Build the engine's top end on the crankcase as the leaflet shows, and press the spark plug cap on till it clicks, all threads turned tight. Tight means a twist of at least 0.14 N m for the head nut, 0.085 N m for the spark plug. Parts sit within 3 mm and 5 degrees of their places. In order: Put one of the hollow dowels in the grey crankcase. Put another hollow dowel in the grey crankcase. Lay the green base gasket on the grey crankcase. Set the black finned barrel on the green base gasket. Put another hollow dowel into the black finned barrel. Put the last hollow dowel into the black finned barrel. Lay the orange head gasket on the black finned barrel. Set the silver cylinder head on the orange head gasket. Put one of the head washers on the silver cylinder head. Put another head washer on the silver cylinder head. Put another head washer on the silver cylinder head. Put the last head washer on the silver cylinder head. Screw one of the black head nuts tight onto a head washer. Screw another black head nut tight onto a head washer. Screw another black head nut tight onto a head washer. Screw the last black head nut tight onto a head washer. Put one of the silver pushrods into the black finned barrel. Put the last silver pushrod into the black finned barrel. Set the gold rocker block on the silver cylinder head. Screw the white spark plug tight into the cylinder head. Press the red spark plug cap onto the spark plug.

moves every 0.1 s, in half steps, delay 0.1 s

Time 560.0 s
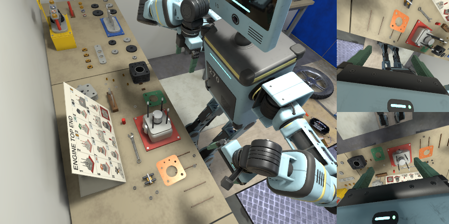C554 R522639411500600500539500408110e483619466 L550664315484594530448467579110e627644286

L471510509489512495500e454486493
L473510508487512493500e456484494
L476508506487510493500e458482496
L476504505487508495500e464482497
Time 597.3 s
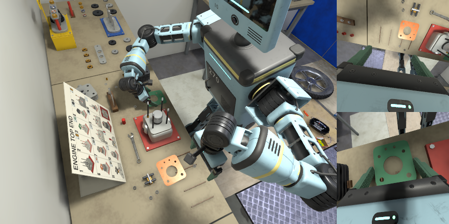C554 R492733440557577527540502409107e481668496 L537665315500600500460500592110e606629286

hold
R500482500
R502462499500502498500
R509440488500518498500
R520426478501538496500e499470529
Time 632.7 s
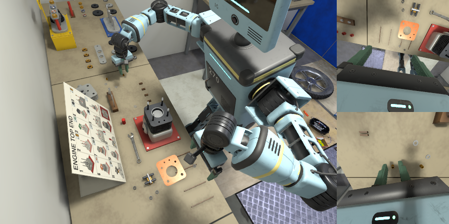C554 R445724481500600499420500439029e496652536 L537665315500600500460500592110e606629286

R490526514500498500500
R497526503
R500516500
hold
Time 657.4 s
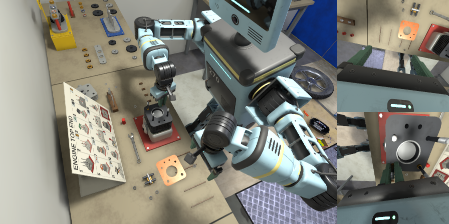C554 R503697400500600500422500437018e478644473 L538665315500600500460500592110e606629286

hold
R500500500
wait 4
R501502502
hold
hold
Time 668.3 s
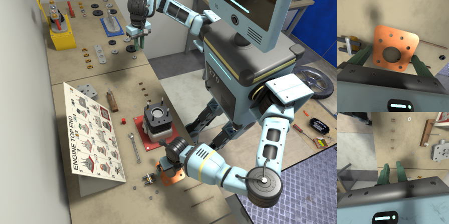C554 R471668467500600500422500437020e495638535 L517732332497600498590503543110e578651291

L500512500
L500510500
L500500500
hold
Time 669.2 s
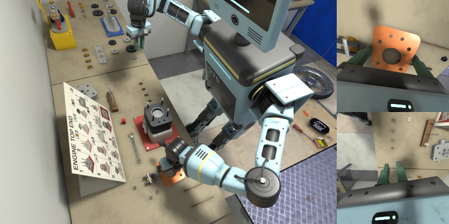C554 R471668467500600500422500437020e495638535 L517734332497600498590503543110e578652292

L493502496
L495502497500500498500
L496504499503498497500
L500508500503498495500
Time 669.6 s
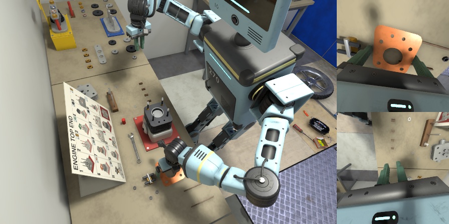C554 R471668467500600500422500437020e495638535 L516734332499600499590501543110e577652292

L500510502503500495500
hold
hold
hold
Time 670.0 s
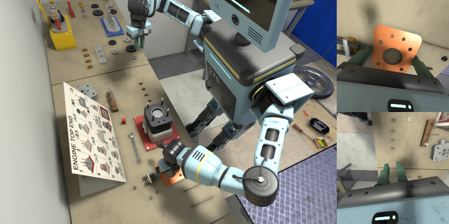C554 R472668467500600500422500437020e495638535 L516734332500600500590500543110e576652292

L502508500501500496495
hold
L501508502501502496495
hold
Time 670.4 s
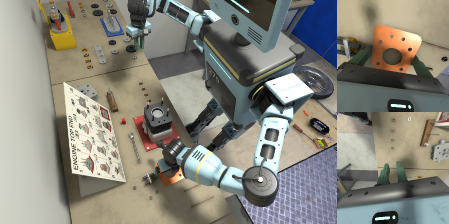C554 R471668467500600500422500437020e495638535 L516734332500600500590500543108e576652292

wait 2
L502504500
L502498500
L502490500
L502484500
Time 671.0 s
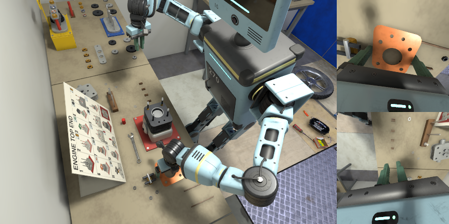C554 R471668467500600500422500437020e495638535 L516734332502600500590499543107e576652292

L502486500500500500495
L500490500
hold
hold
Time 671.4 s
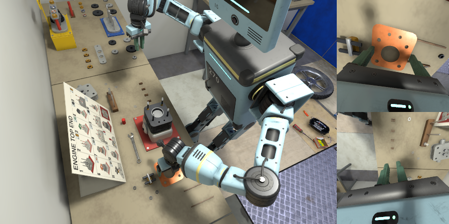C554 R471668467500600500422500437020e495638535 L516731332502600500590498543097e576651292

R500500500 L500484500
L500466500
L498460500499500504497
L496470499496502507513
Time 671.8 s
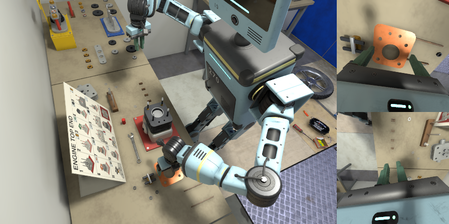C554 R471668467500600500422500437020e495638535 L516727332501600500590499543097e578649291

L495492497496502509500
L496514499498500508500
L498526500499500504500
L498524500
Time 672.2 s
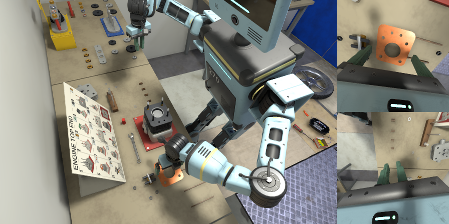C554 R471668467500600500422500437020e495638535 L516726331495600498591505542110e579649291

L500514500
L500506500
hold
hold
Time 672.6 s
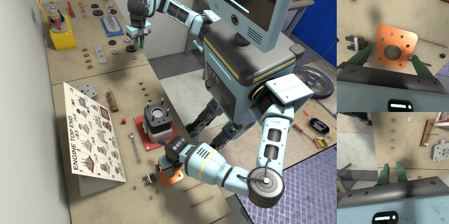C554 R471668467500600500422500437020e495638535 L515729331495600498591505542110e578650291

hold
L502502500
L502506500500500498500
L502510500499498498500
L500510502
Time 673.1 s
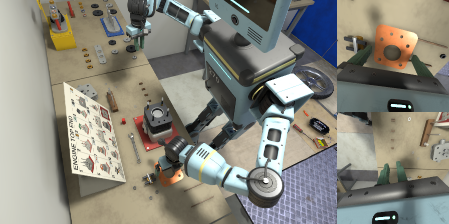C554 R471668467500600500422500437020e495638535 L516730331496600498590504542110e578651291

L500510500500500500500
L500512500
L500512498
L500512500
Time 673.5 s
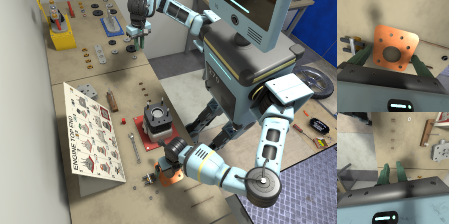C554 R471668467500600500422500437020e495638535 L516732332496600497590504542110e578652292

L500512500
L500512500
L500512500
L500500500
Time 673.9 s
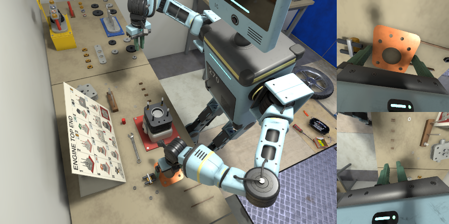C554 R471668467500600500422500437020e495638535 L516734332497600498590504542110e577653292

hold
hold
hold
hold
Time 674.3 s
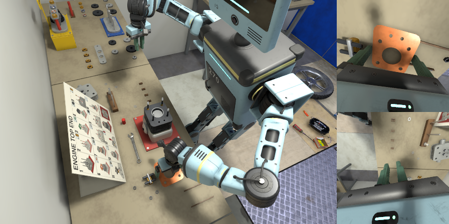C554 R471668467500600500422500437020e495638535 L516734332497600498590504542110e577653292

hold
L497500497
L493502496
L494502499501500496500
L498504500503500495500
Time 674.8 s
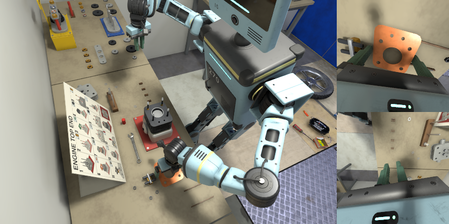C554 R471668467500600500422500437020e495638535 L515734331497600498590504542110e577653292

L500506500503500495500
L500508500503500495500
hold
hold
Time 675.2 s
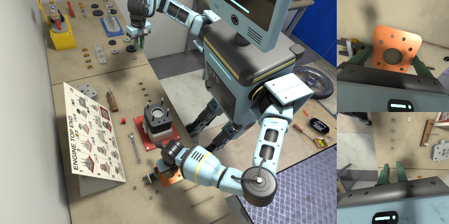C554 R471668467500600500422500437020e495638535 L515734331501600500591499543110e576653293

hold
hold
L505506503
L509504504
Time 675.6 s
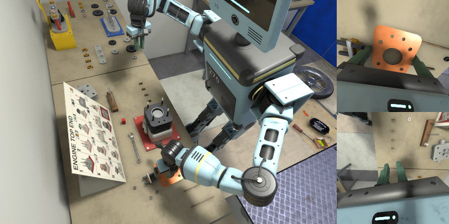C554 R471668467500600500422500437020e495638535 L515734331500600500590500543110e576654293

L515504508
L520504509
L522504510
L523504508
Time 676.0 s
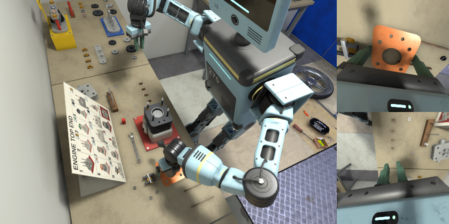C554 R471668467500600500422500437020e495638535 L518734333500600500591500542110e578654292

L523504508
L520502509
L520504509
L518504509
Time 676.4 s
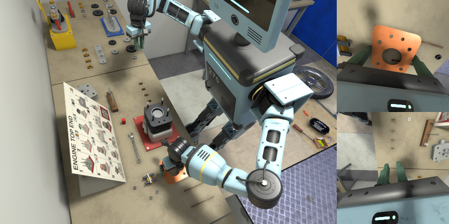C554 R471668467500600500422500437020e495638535 L522734334500600500591500542110e580654291

L515504506
L511504505
L508504502
hold
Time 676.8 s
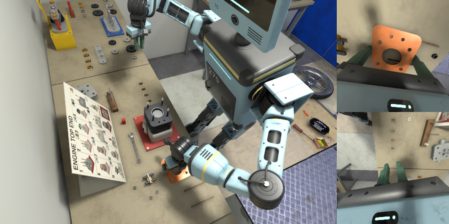C554 R471668467500600500422500437020e495638535 L524734335500600500590500543110e581654290

hold
hold
L500500500501500494500
L502498500503500488500
hold
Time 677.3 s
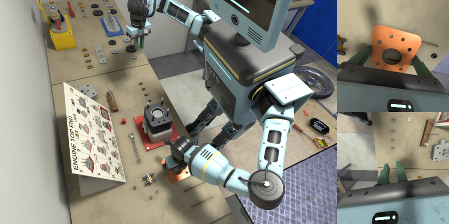C554 R471668467500600500422500437020e495638535 L524734335502600501590498542110e580654291

hold
hold
L502504500501500496495
hold
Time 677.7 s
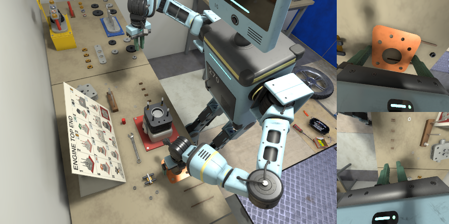C554 R471668467500600500422500437020e495638535 L524734335505600501590495543108e580654291

L502504500500500498495
hold
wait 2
L500500500
L500494500
